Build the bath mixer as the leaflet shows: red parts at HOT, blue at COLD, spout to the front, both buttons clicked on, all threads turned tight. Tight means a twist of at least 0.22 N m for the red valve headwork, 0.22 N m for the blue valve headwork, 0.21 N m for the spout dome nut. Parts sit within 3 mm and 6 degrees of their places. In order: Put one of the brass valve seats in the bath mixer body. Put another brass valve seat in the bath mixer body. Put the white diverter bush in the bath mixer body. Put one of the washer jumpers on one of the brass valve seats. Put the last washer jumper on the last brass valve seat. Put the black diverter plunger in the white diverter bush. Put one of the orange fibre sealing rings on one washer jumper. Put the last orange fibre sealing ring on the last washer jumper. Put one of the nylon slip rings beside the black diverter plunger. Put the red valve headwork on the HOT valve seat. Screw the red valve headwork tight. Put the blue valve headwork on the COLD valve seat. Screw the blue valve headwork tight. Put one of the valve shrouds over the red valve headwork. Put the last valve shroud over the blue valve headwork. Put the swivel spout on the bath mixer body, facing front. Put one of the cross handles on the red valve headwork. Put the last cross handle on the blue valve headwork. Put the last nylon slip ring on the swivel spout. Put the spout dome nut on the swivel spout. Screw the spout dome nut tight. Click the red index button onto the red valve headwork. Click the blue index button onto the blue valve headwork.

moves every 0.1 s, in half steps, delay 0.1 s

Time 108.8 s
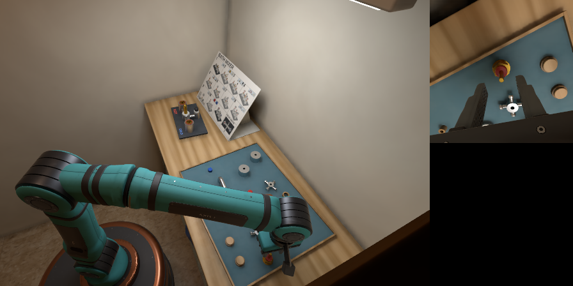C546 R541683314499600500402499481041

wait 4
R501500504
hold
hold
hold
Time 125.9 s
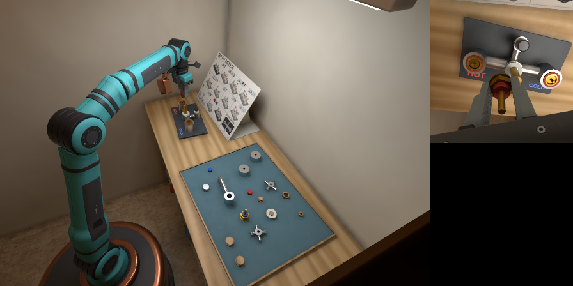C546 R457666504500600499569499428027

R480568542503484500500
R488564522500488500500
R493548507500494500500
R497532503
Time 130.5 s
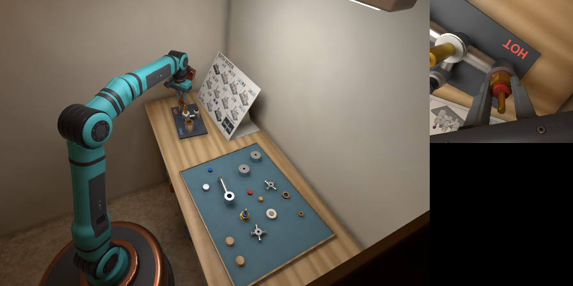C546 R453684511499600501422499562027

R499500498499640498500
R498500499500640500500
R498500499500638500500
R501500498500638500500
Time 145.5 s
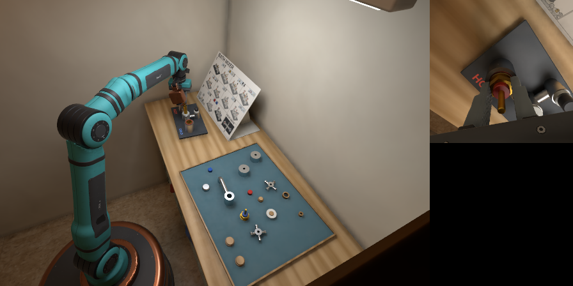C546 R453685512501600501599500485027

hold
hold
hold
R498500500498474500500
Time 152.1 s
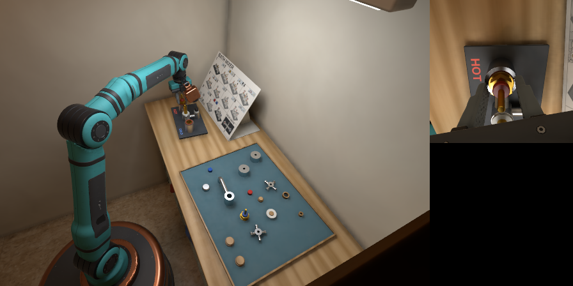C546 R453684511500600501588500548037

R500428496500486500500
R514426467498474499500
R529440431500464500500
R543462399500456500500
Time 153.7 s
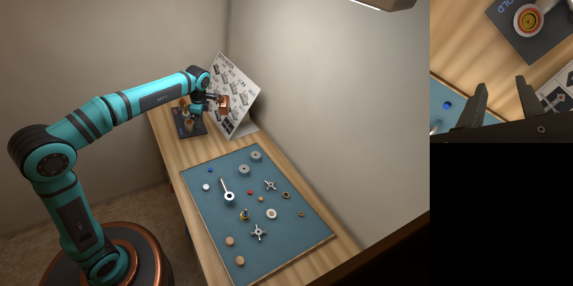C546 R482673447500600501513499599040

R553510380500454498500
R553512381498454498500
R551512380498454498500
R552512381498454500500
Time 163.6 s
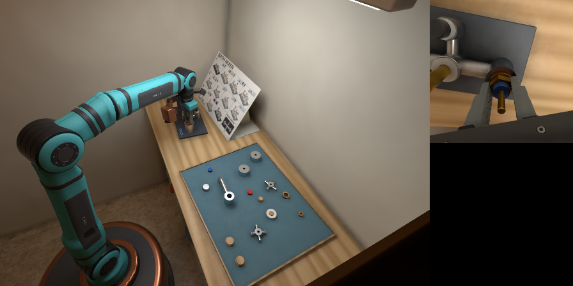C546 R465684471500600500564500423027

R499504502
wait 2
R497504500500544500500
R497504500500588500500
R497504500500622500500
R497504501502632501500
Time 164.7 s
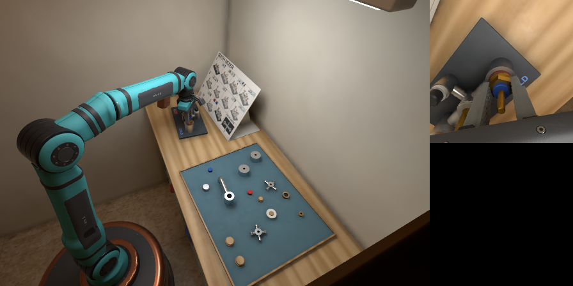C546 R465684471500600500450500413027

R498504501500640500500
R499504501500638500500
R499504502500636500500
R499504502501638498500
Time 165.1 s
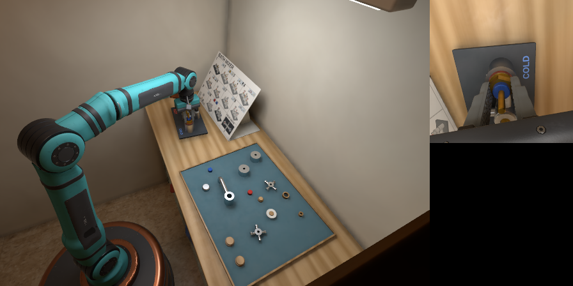C546 R465684471500600500403500477027

R500502502500638498500
R498502502500640500500
R498502502500640500500
R498502501501638497500
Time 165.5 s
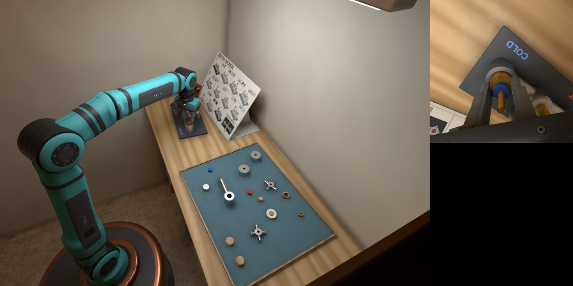C546 R465684471499600500418500557027

R498502501500636497500
R499502501500636500500
R499502502500638500500
R499502502500638500500
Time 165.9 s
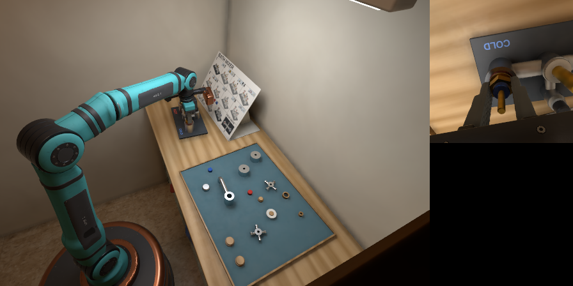C546 R465684471500600500486499599027

R500502502498638500500
R500502502498638500500
R498502501500636500500
R498502501500636500500
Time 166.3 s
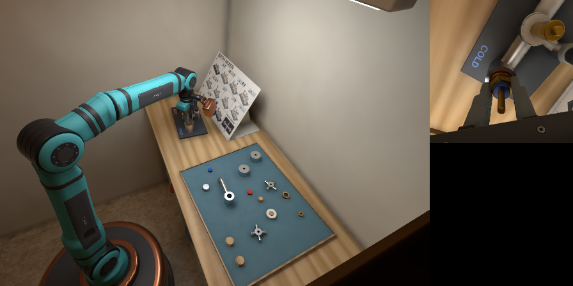C546 R465685471500600501564500577027

R498502501500636500500
R499502502499638502500
R499502502499638502500
R499502502499626502500
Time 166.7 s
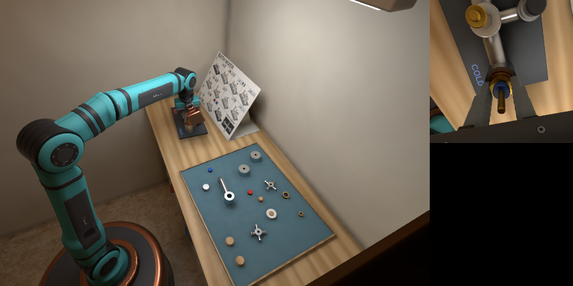C546 R465685471500600501600500506027

R500502502500584500500
hold
hold
R498502501500502500500
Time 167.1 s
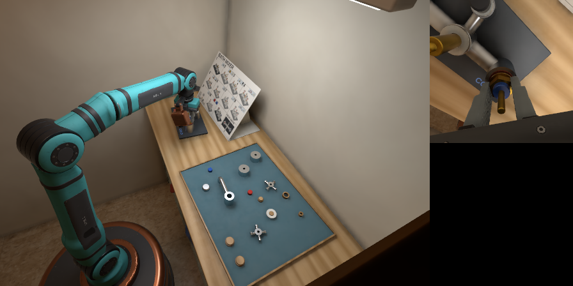C546 R465685471500600500595500469027

hold
hold
R498502501500500500513
hold
hold
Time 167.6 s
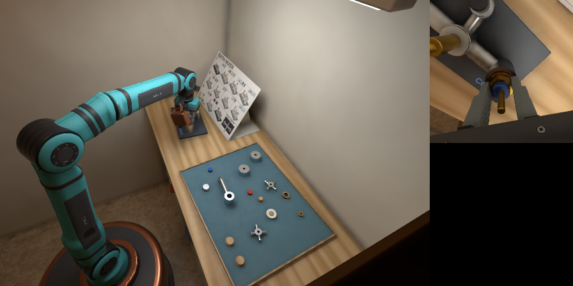C546 R465685471500600500595500469040

hold
R498500501500486500500
R498500501500444500500
R498500501500402500500
R498502500500372500500
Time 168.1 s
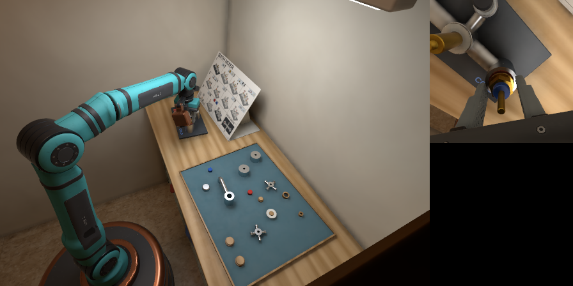C546 R465685471500600500599500486040

R500502502500364500500
R500502502500362500500
R499500502501362498500
R497500501501362498500
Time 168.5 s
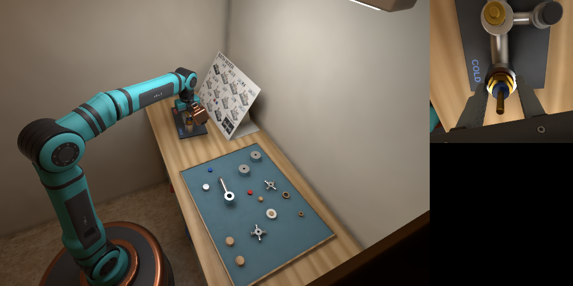C546 R466685471499600500578501562040

R497500500501362499500
R497500499500362500500
R498502501499362498500
R498502500502362498500
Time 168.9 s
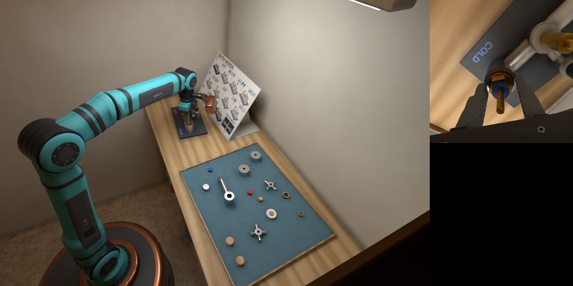C546 R465685471499600500507500600040

R498502500502362500500
R498500500502362500500
R498500499500362500500
R499500502500362500500
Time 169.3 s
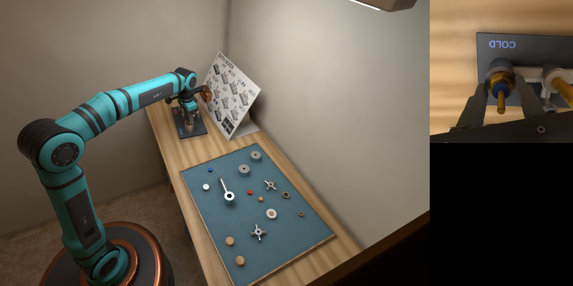C546 R465685471500600500431500572040

R498500501500362500500
R498502501500362500500
R498502501500362500500
R498500500500362500500
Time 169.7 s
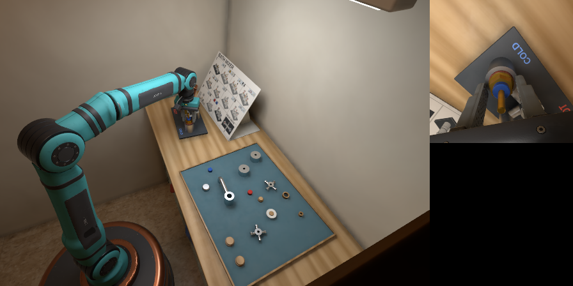C546 R465685471500600500400500497040

R500500500500362500500
R500500500500362500500
R499502502500362500500
R497502500500362500500
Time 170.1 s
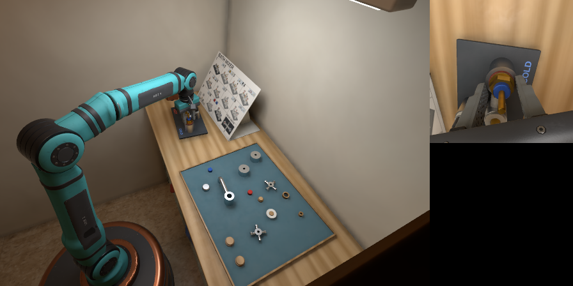C546 R466685471500600500435501424040

R498502501498362501500
R498500501498370501500
R498500502498408500500
hold
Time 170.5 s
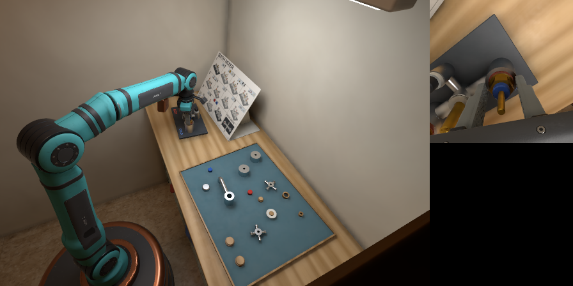C546 R465685471500600500509500400040

hold
R498502500
hold
hold
hold
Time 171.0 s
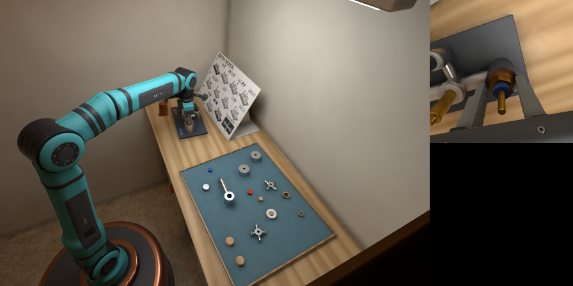C546 R465685471500600500521500402040

hold
hold
hold
R498500500500500500476
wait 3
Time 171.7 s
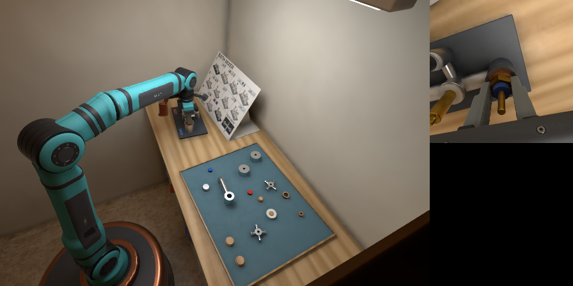C546 R465685471500600500521500402027

R498502500500524500500
R498502500500568500500
R498502500500610500500
R498502500500632500500
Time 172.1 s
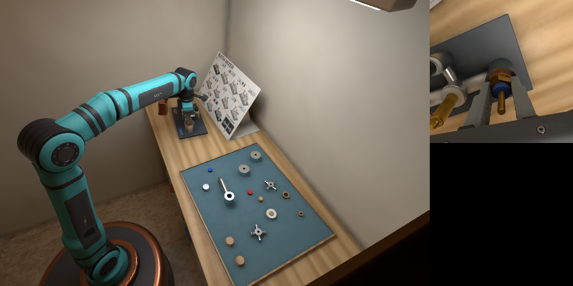C546 R465685471500600500499500400027

R498502500500638500500
R498502501500638500500
R497502499500638500500
R497502500500638500500
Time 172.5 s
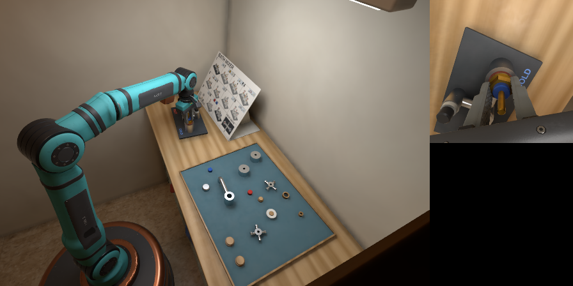C546 R465685471500600500426500433027

R497500500500638500500
R498500499500638500500
R498500500500638500500
R498500500500638500500
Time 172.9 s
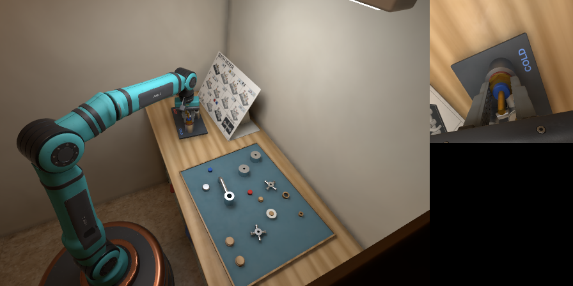C546 R465685471500600500400500510027

R498500500500638500500
R498500501500638500500
R498500501500638500500
R500500500500638500500
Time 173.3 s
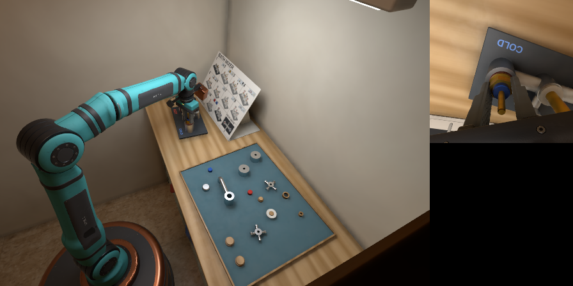C546 R465685471500600501440499580027

R500500500500638500500
R500500500500638500500
R498500500498638500500
R498500500498638500500
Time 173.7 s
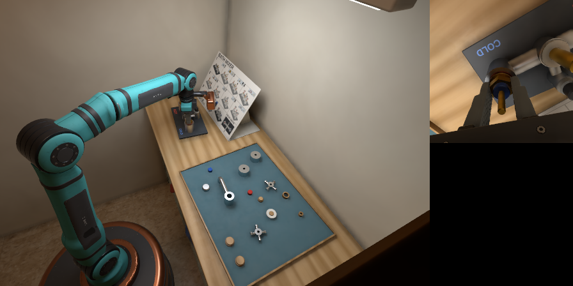C546 R465685471500600501519499598027

R500500500498638501500
R499500498498638501500
R499500498498638501500
R498500499499638502500
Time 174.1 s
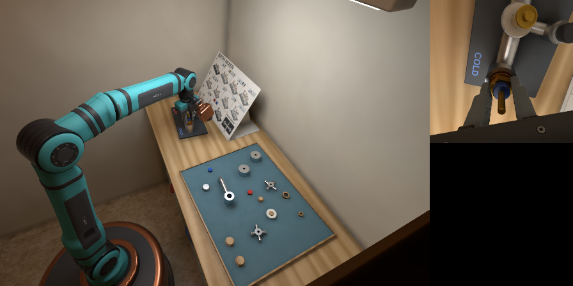C546 R465685471500600501585499552027

R498500499499638502500
R498500500500620502500
R498500498498578502500
hold
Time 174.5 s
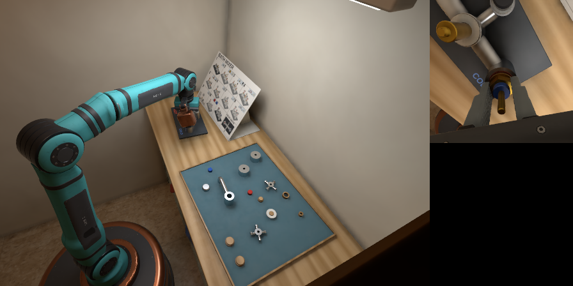C546 R465685471500600501597500478027

hold
R497500499500502500500
hold
hold
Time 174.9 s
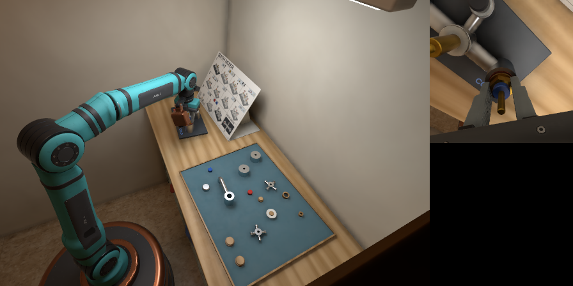C546 R465685471500600500595500469027

hold
R498500501500500500500
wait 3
R498500501500500500513
hold
hold
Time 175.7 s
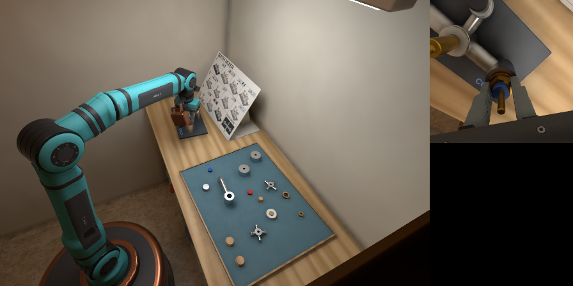C546 R465685471500600500595500468038

hold
R498502501500488500500
R497502499500452500500
R497502499500412500500
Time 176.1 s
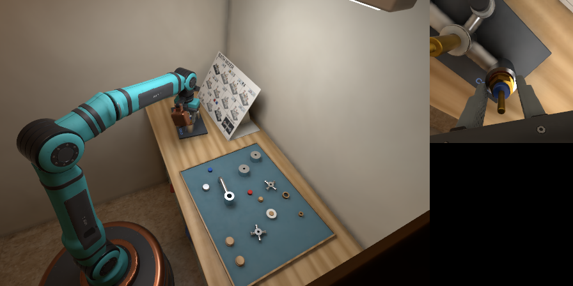C546 R465685471500600501597500477040

R498500499500382500500
R498500500500368498500
R500500502500362498500
R499502502501360498500
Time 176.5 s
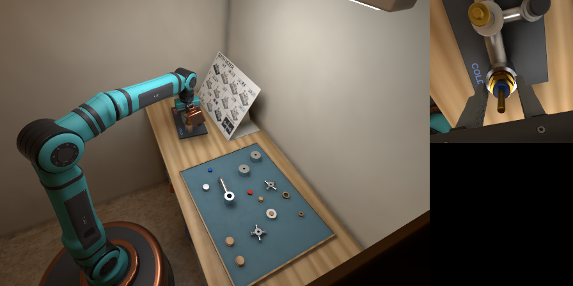C546 R465685471500600500587500549040

R499502502500360500500
R497502500500360500500
R497500500500362500500
R497500499501362497500
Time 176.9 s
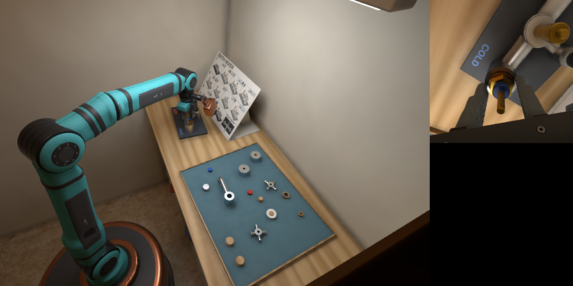C546 R465685471499600500522500598040

R498500500502362498500
R498500500502360500500
R498500500500360500500
R500502500500360500500
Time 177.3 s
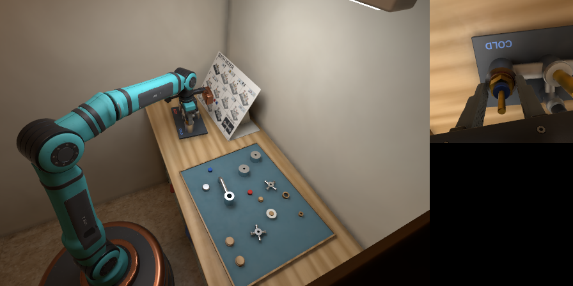C546 R465685471500600500442500581040

R499502502500362500500
R499502501500362500500
R498500501500362500500
R498500501500360500500
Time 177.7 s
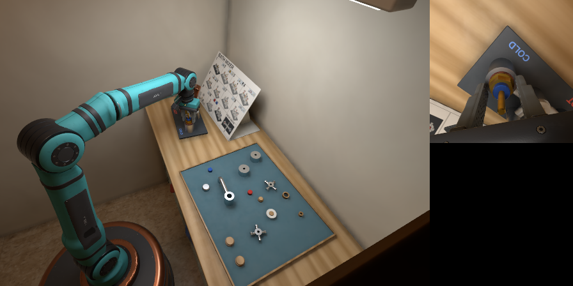C546 R465685471500600500401500512040

R498500500500360500500
R498502500500366500500
R498502499499404502500
R499502502499448502476
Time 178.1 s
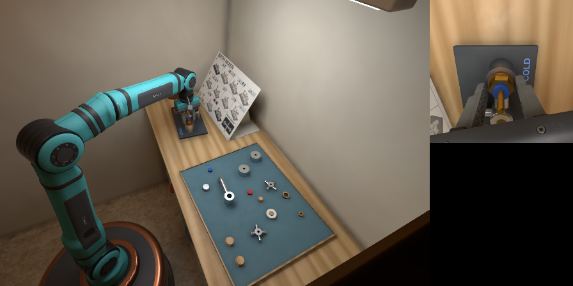C546 R465685470500600500421500439040

R499500502
hold
hold
R497500500500506500500
R497500500500544500500
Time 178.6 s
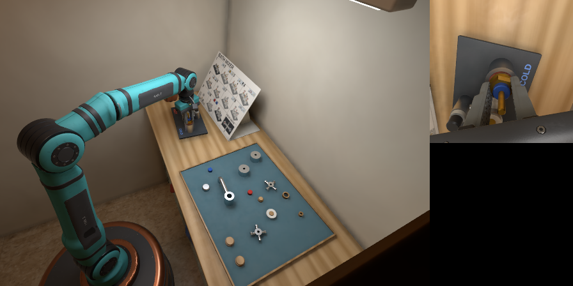C546 R465685471500600500426500433027

R497500500500588500500
R497500500500622500500
R497500501500634500500
R497500501500638500500
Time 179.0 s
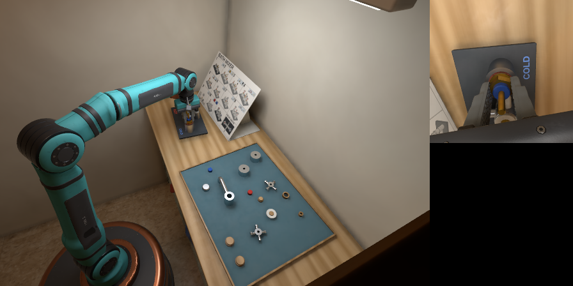C546 R465685471500600500402500478027

R498500500500640500500
R498500500500640500500
R498500501500640500500
R498500501500638500500
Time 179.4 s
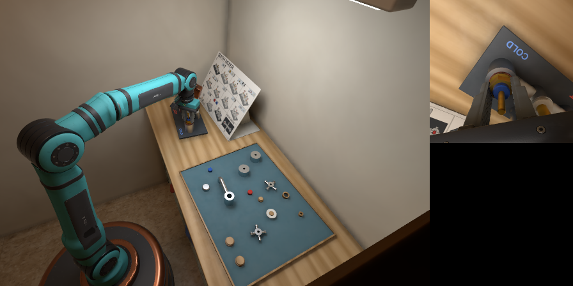C546 R465685471500600500418500558027

R498500501500638500500
R500500500500638500500
R500500500500640500500
R500500500498640500500
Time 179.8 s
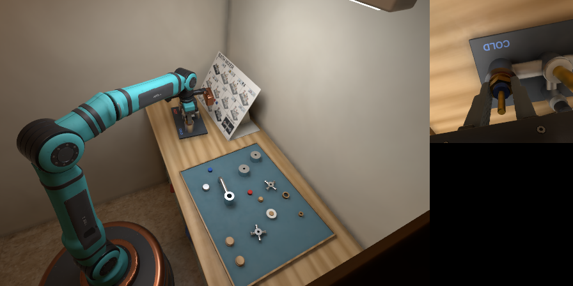C546 R465685471500600501488499599027

R500500500498640500500
R500500500498640500500
R499500498498638501500
R499500498497638500500
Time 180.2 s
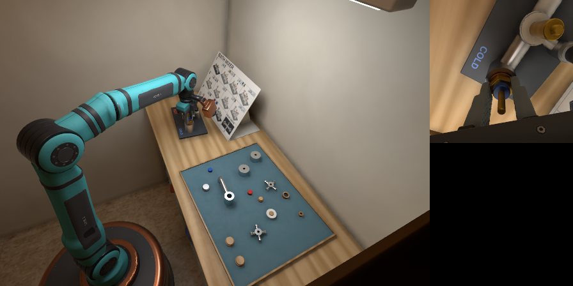C546 R465685471500600501566500575027

R499500499497638500500
R498500499497640501500
R498500499499634502500
R498500498500598502500
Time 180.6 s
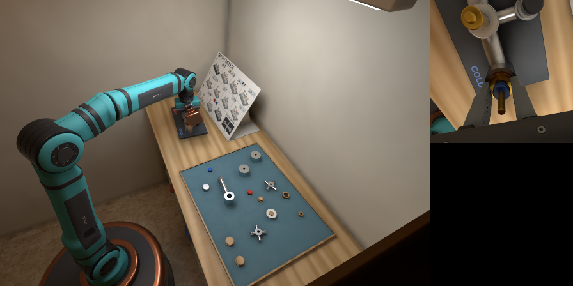C546 R465685471500600500600500502027

R498500498500552500500
hold
R497500499498504501500
hold
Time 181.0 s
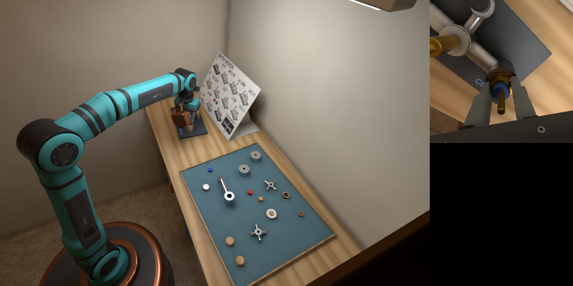C546 R465685471500600501595500469027

hold
R497500499500498500513
hold
hold
